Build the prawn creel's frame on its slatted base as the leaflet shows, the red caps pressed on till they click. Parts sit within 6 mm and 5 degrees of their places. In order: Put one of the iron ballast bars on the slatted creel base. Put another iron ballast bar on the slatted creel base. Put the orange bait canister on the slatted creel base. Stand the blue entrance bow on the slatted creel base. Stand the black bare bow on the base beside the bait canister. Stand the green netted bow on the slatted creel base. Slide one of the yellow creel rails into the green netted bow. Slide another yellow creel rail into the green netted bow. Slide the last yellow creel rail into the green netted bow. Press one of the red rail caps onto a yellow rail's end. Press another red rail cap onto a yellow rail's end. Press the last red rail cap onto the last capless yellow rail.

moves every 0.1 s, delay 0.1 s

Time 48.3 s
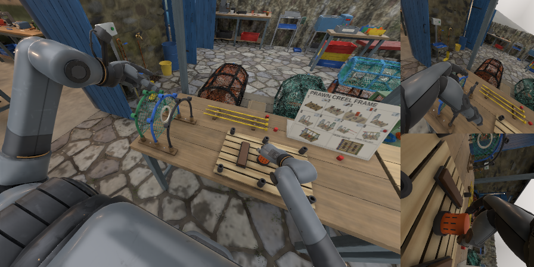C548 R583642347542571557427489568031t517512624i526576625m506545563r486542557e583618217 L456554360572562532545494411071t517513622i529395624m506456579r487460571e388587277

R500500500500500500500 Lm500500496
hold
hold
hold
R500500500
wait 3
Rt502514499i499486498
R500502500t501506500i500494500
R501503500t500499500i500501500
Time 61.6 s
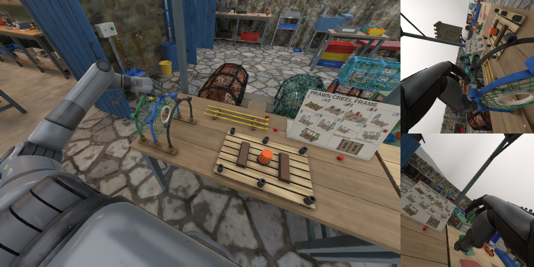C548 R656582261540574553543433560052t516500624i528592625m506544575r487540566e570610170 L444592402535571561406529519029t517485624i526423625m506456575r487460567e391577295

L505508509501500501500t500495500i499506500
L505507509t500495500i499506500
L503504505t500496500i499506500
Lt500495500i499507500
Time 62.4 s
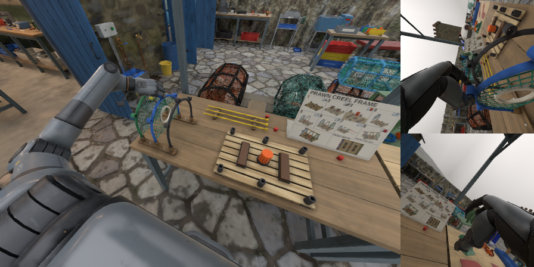C548 R656582261540574553543433560052t516500624i528592625m506544575r487540566e570610170 L446595406534570562406528520009t517473624i525439625m506456575r487460567e393578297

Lt500497500
Lt501495499i500505498m500500499r500500499
Lt501494498i500506497m500500497r500500497
Lt501492498i500507498
Lt501491498i500507498m500500497r500500497
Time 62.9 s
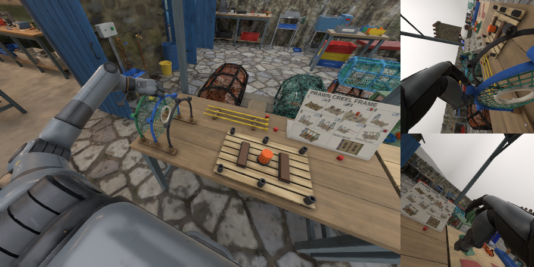C548 R656582261540574553543433560052t516500624i528592625m506544575r487540566e570610170 L446595406534571562406528520004t517470623i524443624m506456573r487460565e393578297

Lt501491498i499508498m500500497r500500497
Lt501490498i499509497m500500497r500500497
Lt501492498m500500497r500500497
Li499508497m500500497r500500497
Lm500500497
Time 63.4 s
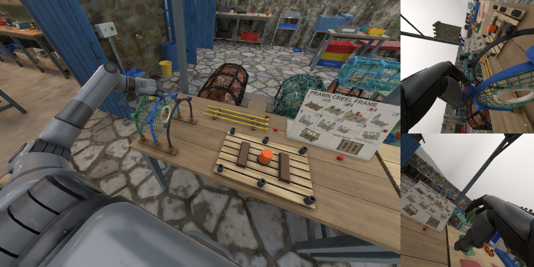C548 R656582261540574553543433560052t516500624i528592625m506544575r487540566e570610170 L446595406534570562406528520002t516469623i524444625m506456569r487460561e393578297

L500499500m500500497r500499498
L500493500
L500484500m500499498r500499498
L500470500e497486504
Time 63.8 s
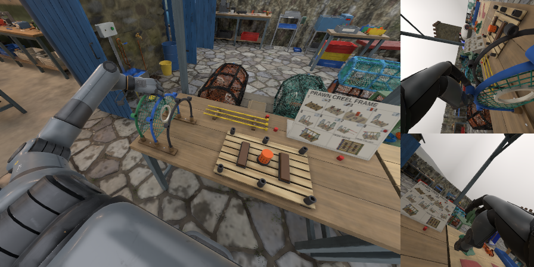C548 R657582261540574553543433560052t516500624i528592625m506544575r487540566e570610170 L446592406534570562406528519003t516469623i524444625m506456565r487459558e393577297

L500458500t502491498i499509497m500499498r500499499e497480507
L501449499t503489497i499510496r500498499e498478508
L501447499t503486496i499512495e499477508
L500446500t503484495i499514494e501476510
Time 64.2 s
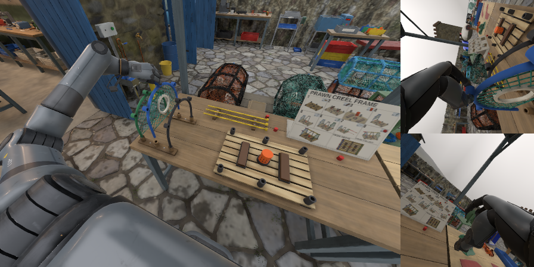C548 R656582261540574553543433560052t516500624i528592625m506544575r487540566e570610170 L446571406534571562406528520002t516469623i524445624m506455563r486457556e391567300

L500446500t503483494i499515493e502476509
L503446500t504481494i499517492e505476512
L507447500e507477512
L515449500e509475514
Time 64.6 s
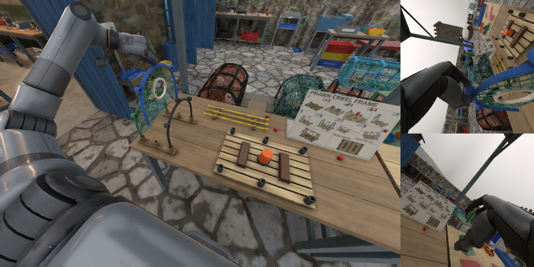C548 R657582261540574553543433560052t516500624i528592625m506544575r487540566e570610170 L447551406534571562406528520001t515468623i524446624m506455563r486457556e393559304

L524454500
L535461500501500499500
L544470500
L549483500
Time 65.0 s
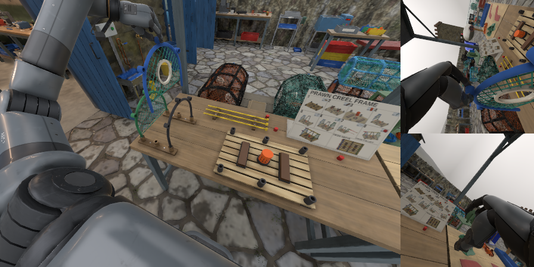C548 R656582261540574553543433560052t516500624i528592625m506544575r487540566e570610170 L459532406535570562406529520001t516468623i524446624m506455563r486457556e398550311

L552491499
L554498496e515500513
L553501493e513500510
L552504488502500499500e510503508
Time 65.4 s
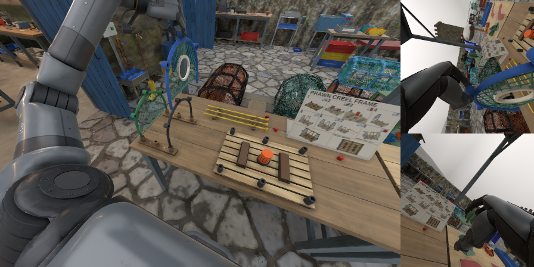C548 R656582261540574553543433560052t516500624i528592625m506544575r487540566e570610170 L482529405534570562406529520001t516468623i524446624m506455563r486457556e405549318

L550507483
L547510478
L545512473
L541514469
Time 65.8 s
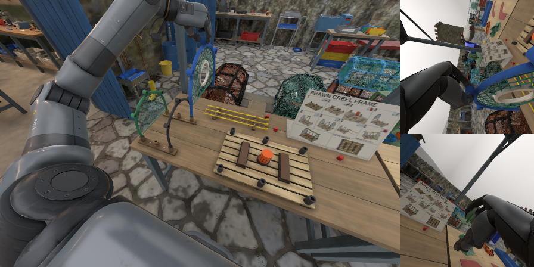C548 R656582261540574553543433560052t516500624i528592625m506544575r487540566e570610170 L504533397535569563406529520001t516468623i524446624m506455563r486457556e410551321

L538515466501501499500
L535517463e500503500
L533519462
L531521463
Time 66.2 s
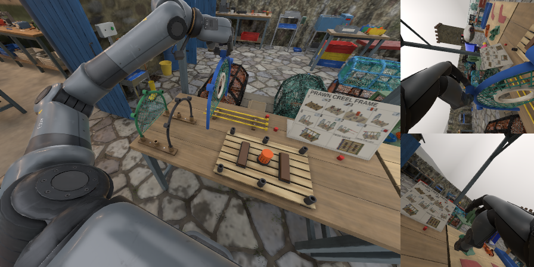C548 R656581261540574553543433560052t516500624i528592625m506544575r487540566e571609170 L522541380535569564406529520001t516468623i524446624m506455563r486457556e411553322

L530524464
L527531467
L523537472
L515544482
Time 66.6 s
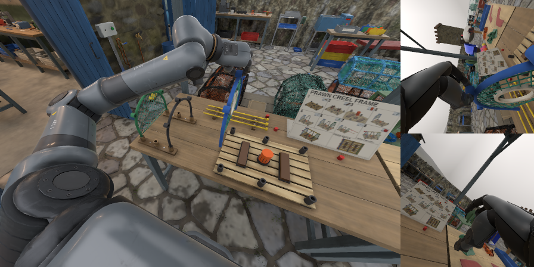C548 R656581261540574553543433560052t516500624i528592625m506544575r487540566e570609170 L534554366535569564406529520001t516468623i524446624m506455563r486457556e414560323

L507549492
L501547498
L499542500
L499531500
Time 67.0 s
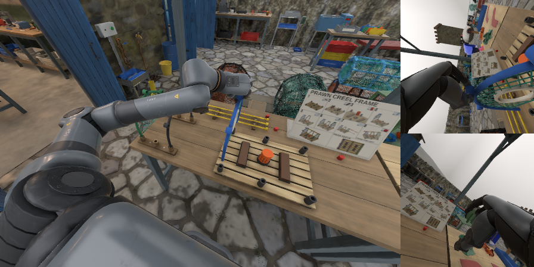C548 R656581261540574553543433560052t516500624i528592625m506544575r487540566e571609170 L536575364535569564406529520001t516468623i524446624m506455563r486457556e413572320

L500519499
L500508499
L500502500
hold
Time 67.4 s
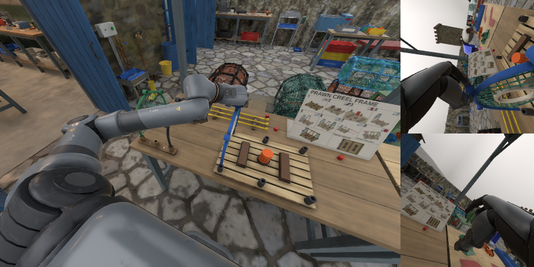C548 R656581261540574553543433560052t516500624i528592625m506544575r487540566e570609170 L536580364535569564407529520001t516468623i524446624m506455563r486457556e413575319

hold
hold
hold
Lt506482494
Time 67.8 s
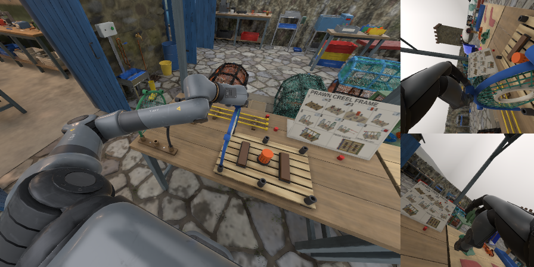C548 R656581261540574553543433560052t516500624i528592625m506544575r487540566e571609170 L536580364535569564406529520001t516468623i524446624m506455563r486457556e413575319

hold
hold
L500501500
L500503500500498500500
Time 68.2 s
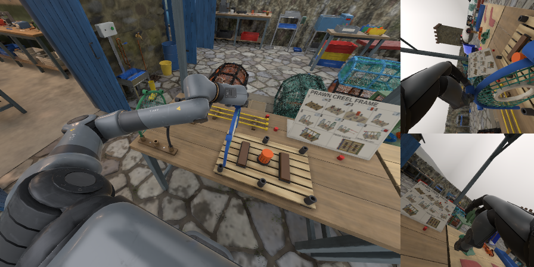C548 R656581261540574553543433560052t516500624i528592625m506544575r487540566e571609170 L536580364535569564406529520001t517468623i524445624m506455563r486457556e413575319

L500505500500498501500
L500505500500498501500
L500505500
L500505500
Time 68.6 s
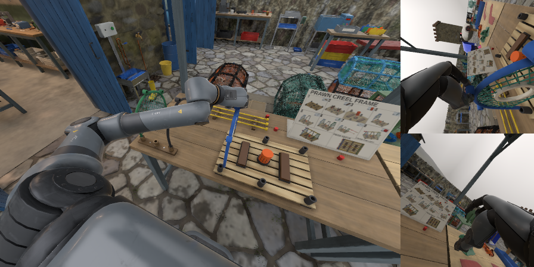C548 R656581261540574553543433560052t516500624i528592625m506544575r487540566e570609170 L536582364533569565406528518001t517468623i524445624m506455563r486457556e413576319

L500505500
L500505500
L500506500
L500508500
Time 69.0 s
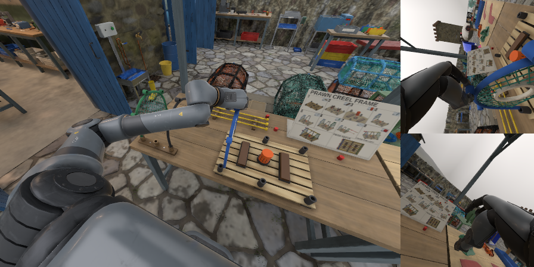C548 R656581261540574553543433560052t516500624i528592625m506544575r487540566e571610170 L536584364533568565406528518001t517468623i524445624m506455563r486457556e414578318

L500499500
hold
L500500501
hold
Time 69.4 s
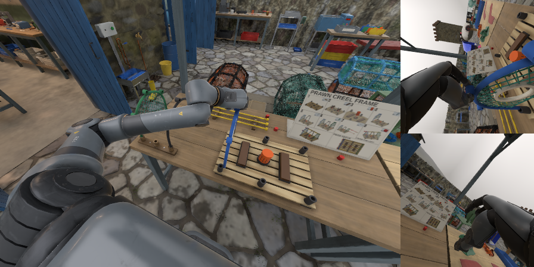C548 R656581261540574553543433560052t516500624i528592625m506544575r487540566e570609170 L536583364533569565406528518001t517468623i524445624m506455563r486457556e414578318

Lt503482494
hold
L500498500
L500495500
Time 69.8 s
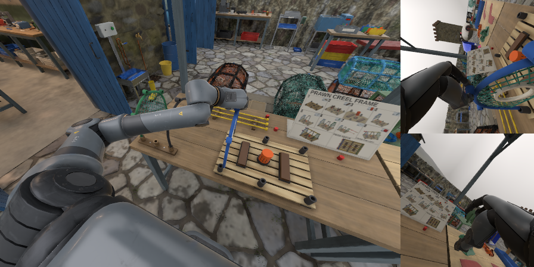C548 R656581261540574553543433560052t516500624i528592625m506544575r487540566e571609170 L536583364533569565406528518001t516468623i524445624m506455563r486457556e414577318

L500493499
hold
hold
hold
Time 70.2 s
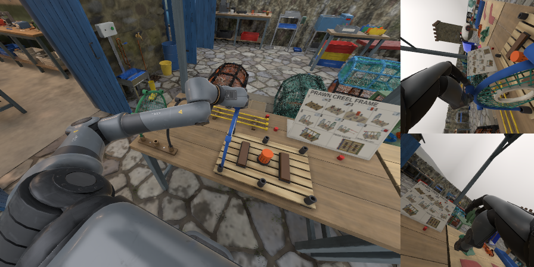C548 R656581261540574553543433560052t516500624i528592625m506544575r487540566e571609170 L536582364533569565406528518001t516467623i524445624m506455563r486457556e414577319

hold
hold
hold
hold
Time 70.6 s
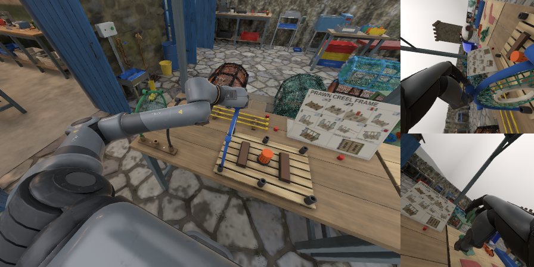C548 R656581261540574553543433560052t516500624i528592625m506544575r487540566e571609170 L536582364533569565406528518001t516467623i524445624m506455563r486457556e414577319

L499500500
L499503501500501501500
L499505501
L499505501
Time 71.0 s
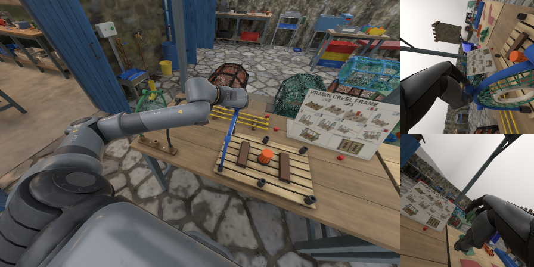C548 R656581261540574553543433560052t516500624i528592625m506544575r487540566e571609170 L536583364533569564406527518001t516467623i524445624m506455563r486457556e414576319

L500505500
L500505499
L500506499
L500506500
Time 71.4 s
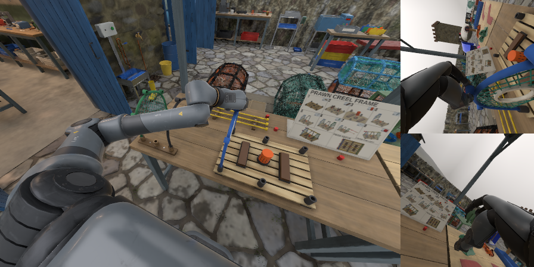C548 R656581261540574553543433560052t516500624i528592625m506544575r487540566e571609170 L536585365533569564406527518001t516468623i524445624m506455563r486457556e413577318

L500505500
L500505500
L500505499
L500505499
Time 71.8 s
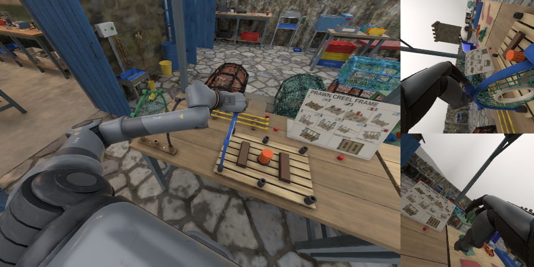C548 R656581261540574553543433560052t516500624i528592625m506544575r487540566e571609170 L536588365533569564406527519001t516467623i524445624m506455563r486457556e413579317

L499505500
L499505500
L500505500
L500505500
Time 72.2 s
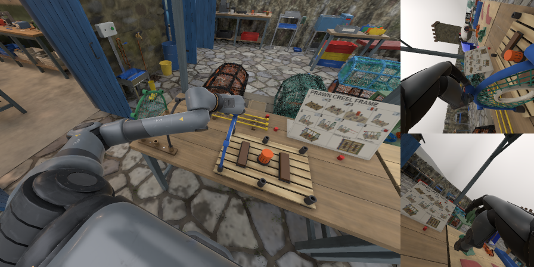C548 R656581261540574553543433560052t516500624i528592625m506544575r487540566e571609170 L536591365533569564406527518001t516467623i524445624m506455563r486457556e413580316

L500506500
L500505499
L500505499
L500505500
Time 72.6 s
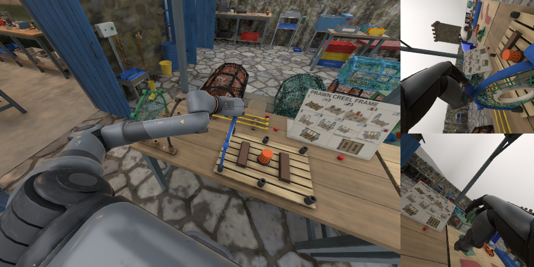C548 R656581261540574553543433560052t516500624i528592625m506544575r487540566e571609170 L536593365533569564406527518001t516467623i524445624m506455563r486457556e413582316

L500504500
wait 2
Lt506482494
hold
Lt503491498i499509497
L500503500t499500500i500501500
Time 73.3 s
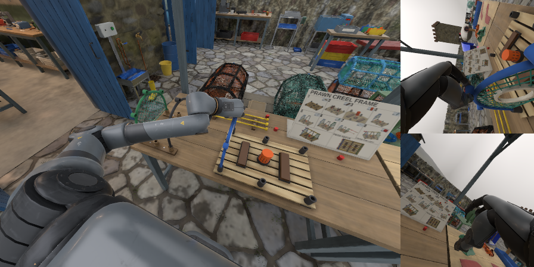C548 R656581261540574553543433560052t516500624i528592625m506544575r487540566e571610170 L536594365533569565406527519002t516468623i524445624m506455563r486457556e413582316

Lt500501500i500499500
Lt500501500i500499500
L499503501t501502500i500498500
Lt501503500i500498500
L499500499t501509500i501488499m500501504r500502504
L497495494t502517500i502481499m500502507r500503506
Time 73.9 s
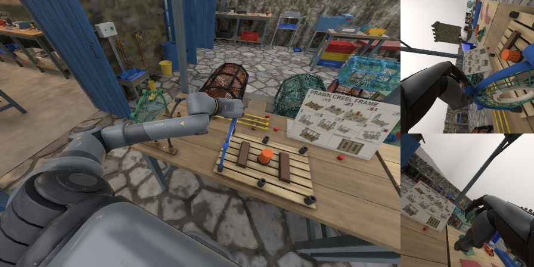C548 R656581261540574553543433560052t516500624i528592625m506544575r487540566e571610170 L536594365533569564406527519006t515471623i525442625m506455563r486457556e413583315

L494486489t502517500i502479499m500502507r500503507
L491478485499499501500t501509501i501489501m500500506r500501506
L487471491497497503500t500502500i500497501m500499505r500500504
L483464506494493505500t500498500
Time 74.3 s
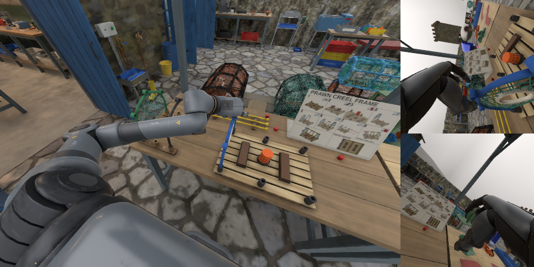C548 R656581261540574553543433560052t516500624i528592625m506544575r487540566e571609170 L533587359531570564405526517033t517488624i527420625m506457572r487460565e410577316

L475466517493492506500m500500502r500500501
L465474522494494505500r500500501
L457483523496496503500
L453491522
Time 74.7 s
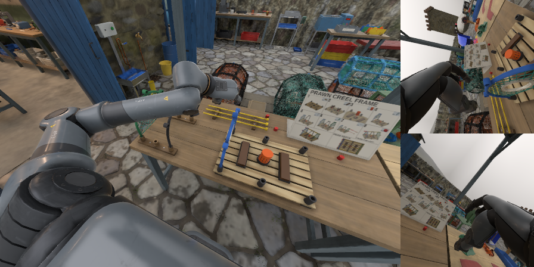C548 R656582261540574553543433560052t516500624i528592625m506544575r487540566e570609170 L522575365520577560402521506031t517486623i526421625m506456575r487460566e405565316

L452498520499500500500
L451502519500501499500
L454505517501502499500e478461466
L459506515501503499500e486472473
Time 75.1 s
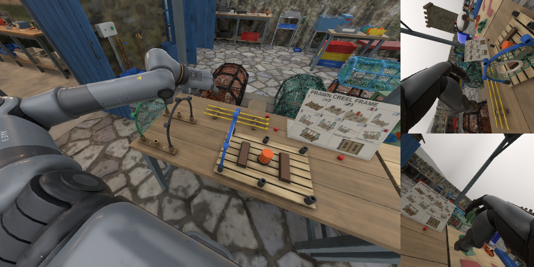C548 R657581261540574553543433560052t516500624i528592625m506544575r487540566e571610170 L498574375521578559402521506030t517486623i526421625m506456575r487460567e390545299

L463507513501503498500e488506481
L459510514502503498500e487538483
L451514516503504497500e489552482
L449516517503505497500
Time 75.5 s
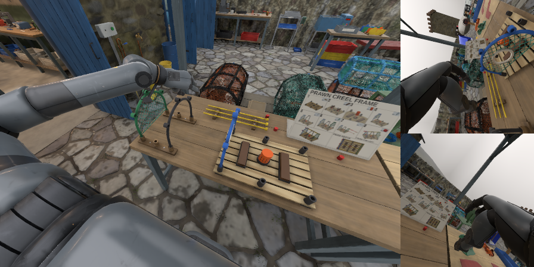C548 R656581261540574553543433560052t516500624i528592625m506544575r487540566e570609170 L483576381525576560403524511030t517486623i526421625m506456575r487460567e385550293

L454519516503505497500
L473522517503504498500
L493523519
L504520517
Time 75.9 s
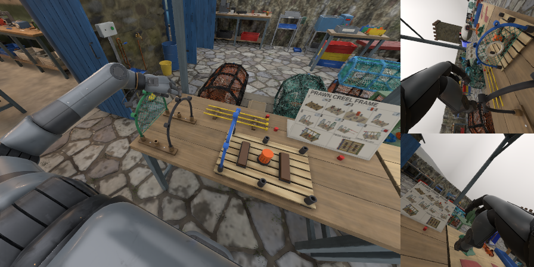C548 R657581261540574553543433560052t516500624i528592625m506544575r487540566e571609170 L465584388534571562406528519030t517486623i526421625m506456575r487460567e385570289

L506514512
L504507505500500500500
hold
hold
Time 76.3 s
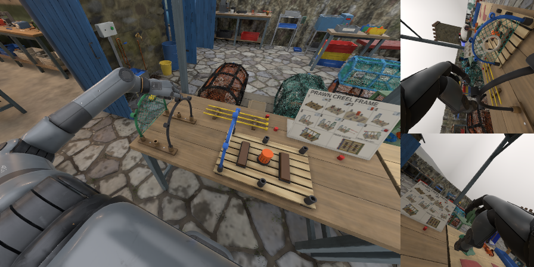C548 R656581261540574553543433560052t516500624i528592625m506544575r487540566e571609170 L467591393534571562406528520030t517486623i526421625m506456575r487460567e388573292

hold
hold
hold
hold
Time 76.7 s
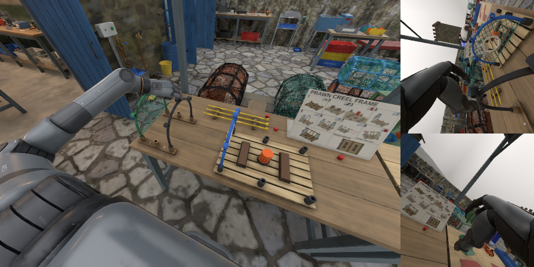C548 R656581261540574553543433560052t516500624i528592625m506544575r487540566e571609170 L467591393534571562406528520030t517486623i526421625m506456575r487460567e388573292

L502503503t500498500i500502500
L505507506t500495500i500505500e504500507
L506509508e505502507
L505508507501501500500t500496500i500505500e505504506
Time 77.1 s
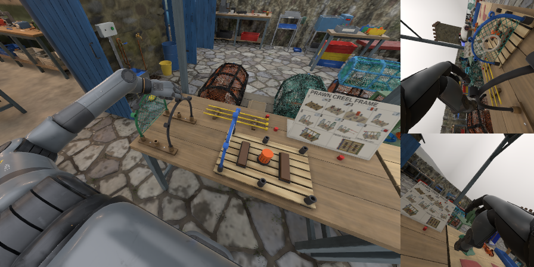C548 R657581261540574553543433560052t516500624i528592625m506544575r487540566e571610170 L468592395534571562406528520028t517484623i526423625m506456575r487460567e389573294

L504505504t500497500i500505500
Lt499497500i499505500
Lt499497500i499505500
Lt500497500i500505500
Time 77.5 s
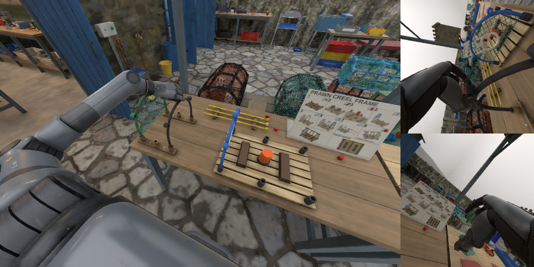C548 R656581261540574553543433560052t516500624i528592625m506544575r487540566e571610170 L469594397535570562406528521019t517479623i526431625m506456575r487460567e390574296

Lt500496500i499505500
Lt500496500i499505500
Lt500496500i499505500
Lt500496500i499505500
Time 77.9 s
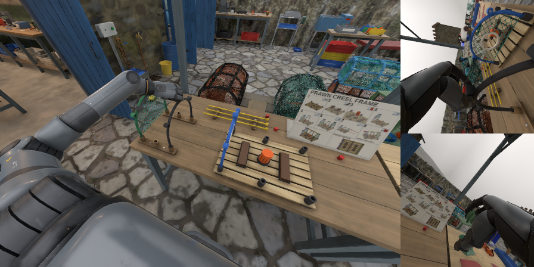C548 R656581261540574553543433560052t516500624i528592625m506544575r487540566e571610170 L469594396535570562406528521012t517475623i525437625m506456575r487460567e390574296

Lt500496500i499506500
Lt500496500i499506500
Li500504498
Lt501494498i500506497m500500498r500500498
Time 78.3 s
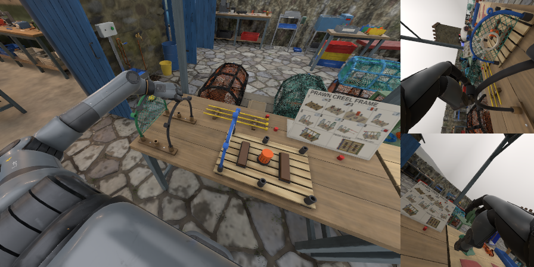C548 R656581261540574553543433560052t516500624i528592625m506544575r487540566e571610170 L469594396535570562406528521007t517472624i525441626m506456575r487460567e390574296

Lm500500497r500500497
Lt501492498i499507498m500500497r500500497
Lm500500497r500500497
Lm500500497
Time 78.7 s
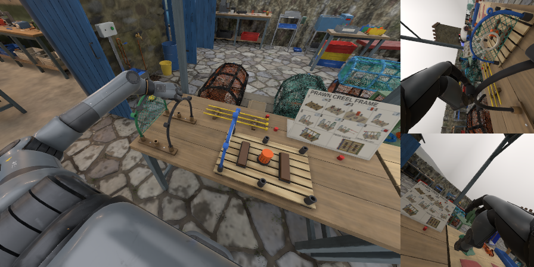C548 R656581261540574553543433560052t516500624i528592625m506544575r487540566e571610170 L469594396535570562406528521003t516470623i524444624m506456570r487460562e390574296

Lt501493499m500500497r500499498
Lt501492499i499507498m500500497r500499498
Lt501491498i499508497m500500497r500500497
L500500500m500500497r500500497
Lt502492498m500500497
L500499500
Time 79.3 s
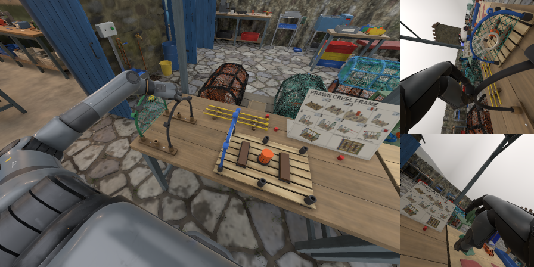C548 R656581261540574553543433560052t516500624i528592625m506544575r487540566e571610170 L469594396534570562406528521002t516469623i524444624m506456566r487459559e390574296

L500494500m500499498r500499499
L500486500
L500471500500500499500
L500459500r500499499e498482505
